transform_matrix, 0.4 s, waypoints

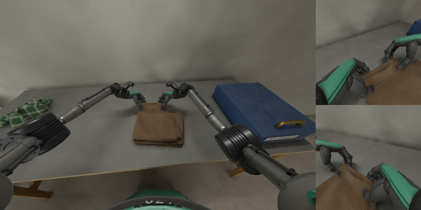R 613 -17 68, -29 52 -80, 95 26 -18, 30, tips 15 24 125, 21 69 125, 4 69 125, -12 69 122, -28 71 110. L 613 101 67, -30 -52 -80, -95 25 18, 31, tips 15 -24 124, 21 -69 125, 4 -69 125, -13 -69 122, -28 -72 109. Base. Head 0 42. Camera 108 0 577, 70 0 -71, 0 -100 0
right matrix: -0.113 0.950 -0.290 0.613 0.815 0.256 0.520 -0.017 0.569 -0.178 -0.803 0.068; gripper: 0.030; thumb: 0.015 0.024 0.125; index: 0.021 0.069 0.125; middle: 0.004 0.069 0.125; ring: -0.012 0.069 0.122; little: -0.028 0.071 0.110
left matrix: -0.109 -0.949 -0.295 0.613 -0.817 0.255 -0.518 0.101 0.567 0.185 -0.803 0.067; gripper: 0.031; thumb: 0.015 -0.024 0.124; index: 0.021 -0.069 0.125; middle: 0.004 -0.069 0.125; ring: -0.013 -0.069 0.122; little: -0.028 -0.072 0.109
base: 0.000 0.000 0.000
head: 0.001 0.733

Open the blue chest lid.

right matrix: -0.196 0.966 -0.170 0.642 0.814 0.257 0.520 -0.017 0.546 -0.037 -0.837 0.070; middle: 0.004 0.070 0.125; little: -0.027 0.071 0.110
left matrix: -0.194 -0.965 -0.176 0.642 -0.816 0.259 -0.517 0.101 0.544 0.043 -0.838 0.067; gripper: 0.030; thumb: 0.015 -0.023 0.124; index: 0.021 -0.070 0.125; ring: -0.013 -0.070 0.122; little: -0.027 -0.072 0.109
head: -0.001 0.733
